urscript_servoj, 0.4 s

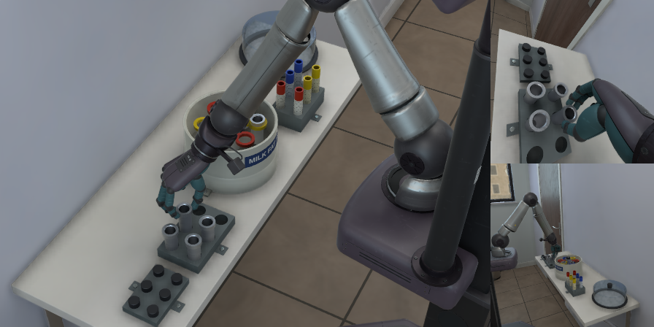R joints -1 41 20 113 -97 -14 53, 474 223 89, 0 1 -100, 50 87 0, 28, tips 15 25 124, 24 67 125, 6 68 125, -10 40 60, -21 40 54. Torso joints 717. Base. Camera -320 1060 1365, 43 -56 -71, -80 -60 0
servoj([-0.0165, 0.7133, 0.3430, 1.9646, -1.6963, -0.2433, 0.9334])
rq_move(182)
set_thumb([0.015, 0.025, 0.124])
set_index([0.024, 0.067, 0.125])
set_middle([0.006, 0.068, 0.125])
set_ring([-0.010, 0.040, 0.060])
set_little([-0.021, 0.040, 0.054])
set_torso([0.717])
set_base([0.000, 0.000, 0.0000])

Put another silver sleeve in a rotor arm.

servoj([-0.1448, 0.4333, 0.0884, 1.9777, -2.0888, -0.5025, 1.4160])
rq_move(222)
set_thumb([0.015, 0.036, 0.122])
set_index([0.023, 0.062, 0.124])
set_middle([0.006, 0.062, 0.123])
set_ring([-0.010, 0.041, 0.057])
set_little([-0.021, 0.041, 0.052])
